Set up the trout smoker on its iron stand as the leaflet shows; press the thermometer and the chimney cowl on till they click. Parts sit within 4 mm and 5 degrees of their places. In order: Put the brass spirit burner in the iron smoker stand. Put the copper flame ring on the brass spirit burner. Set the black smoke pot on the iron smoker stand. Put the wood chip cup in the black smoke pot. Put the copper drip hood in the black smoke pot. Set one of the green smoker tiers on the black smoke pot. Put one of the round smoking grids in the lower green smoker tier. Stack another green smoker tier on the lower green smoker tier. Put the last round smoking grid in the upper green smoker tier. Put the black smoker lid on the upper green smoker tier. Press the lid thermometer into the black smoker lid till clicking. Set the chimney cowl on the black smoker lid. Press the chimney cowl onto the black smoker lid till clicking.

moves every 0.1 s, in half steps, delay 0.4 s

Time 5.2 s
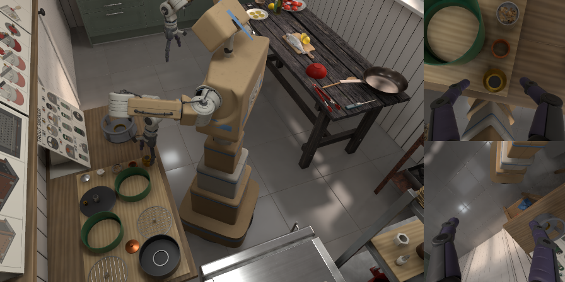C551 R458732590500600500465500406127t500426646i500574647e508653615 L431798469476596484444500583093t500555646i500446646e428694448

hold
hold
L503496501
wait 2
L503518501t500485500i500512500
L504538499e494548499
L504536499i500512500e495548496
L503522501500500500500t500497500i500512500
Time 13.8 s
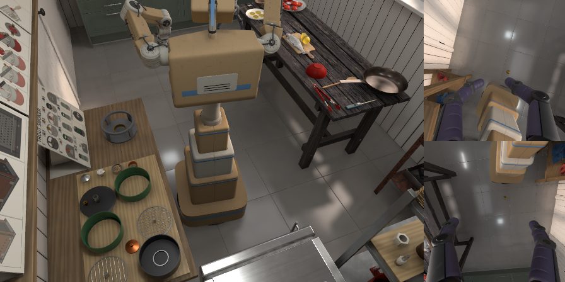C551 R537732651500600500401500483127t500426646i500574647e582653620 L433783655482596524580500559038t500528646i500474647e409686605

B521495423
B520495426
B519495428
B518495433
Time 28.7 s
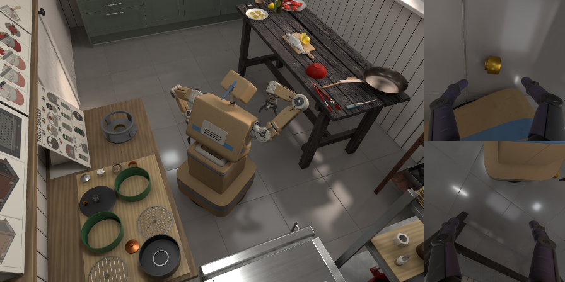C551 R613885629500600500420500560127t500426646i500574647e644814585 L476999672517598494583489555100t500558646i500442647e442893696

L499510498493466486500
L499510498493466486500
L501510497493464486500
L501510497493464486500
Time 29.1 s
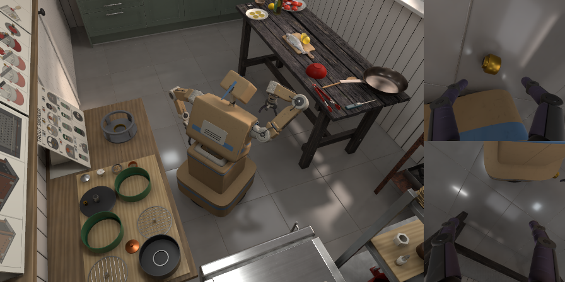C551 R613885629500600500420500560127t500426646i500574647e644814585 L477999672528596495565485575100t500558646i500442647e439894693

L499510498494466487500
L499508498494466487500
L500508500493464486500
L501510497493464486500
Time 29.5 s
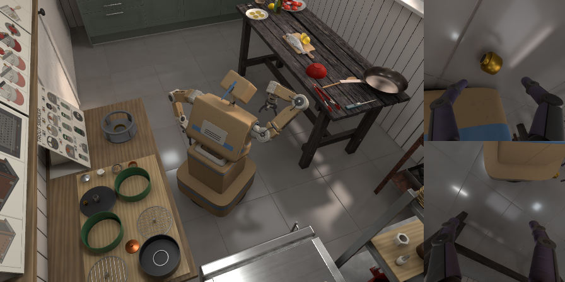C551 R613885629500600500420500560127t500426646i500574647e644814585 L477999672539592498541485590100t500558646i500442647e438898689

L501510497494466487500
L501510497494466487500
L499510498494466487500
L501510497493466486500
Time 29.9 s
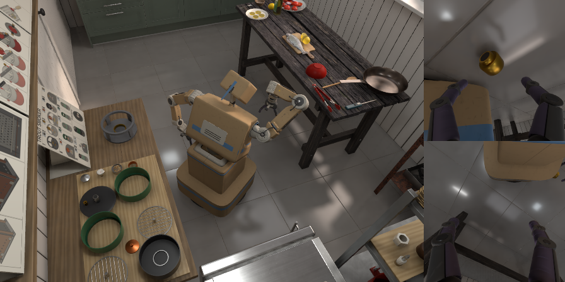C551 R613885629500600500420500560127t500426646i500574647e644814585 L477999672548588504515487598100t500558646i500442647e437902684

L501510497494466487500
L501510497492466488500
L500508500493472490500
L500504500497478492500
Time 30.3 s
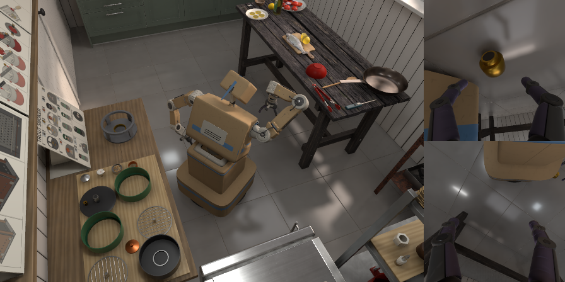C551 R613885629500600500420500560127t500426646i500574647e644814585 L477999672554583512489492599100t500558646i500442647e437908677

hold
hold
hold
L502498499500500500500
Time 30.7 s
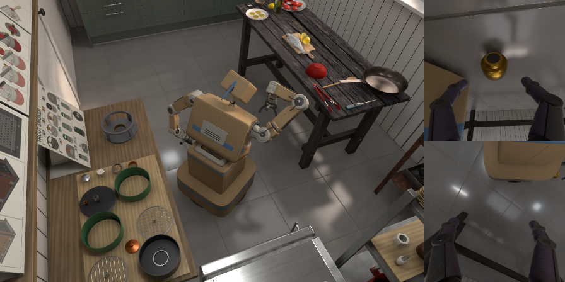C551 R613885629500600500420500560127t500426646i500574647e644814585 L477999672557580520467500594100t500558646i500442647e437913669

L500502500t500491500i500506500
L500522500t500485500i500512500
L500544500t500487500i500512500
L500544500t500494500i500512500
L500532500i500512500
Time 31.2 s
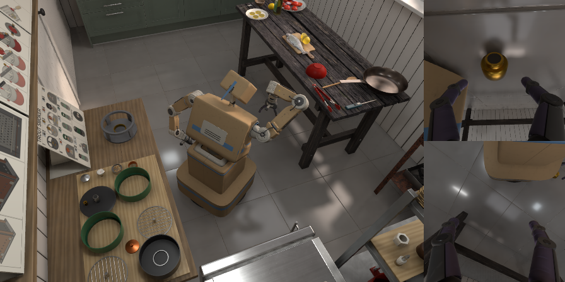C551 R613885629500600500420500560127t500426646i500574647e644814585 L477999672557579522464500593099t500558646i500442647e437914667

L500518500t500498500i500512500
Lt500495500i500512500
Lt500492500i500511500
Lt500489500i500505500
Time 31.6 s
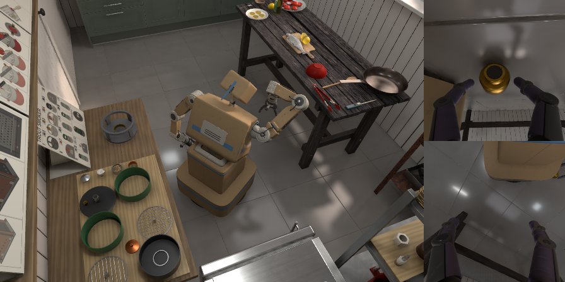C551 R613885629500600500420500560127t500426646i500574647e644814585 L477999672558579521465500594072t500544646i500456647e443921661

Lt500488500i500505500
Lt500497499i500508498
Lt500490497i500524493
Lt500481494i500537485
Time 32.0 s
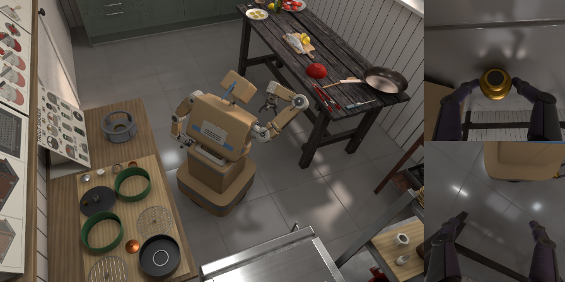C551 R613885629500600500420500560127t500426646i500574647e644814585 L477999672557579522464500593052t500538646i500469647e446923658

Lt500476493i500535485
Lt500474493i500535486
L499492503
L499468506504506502500i500535486
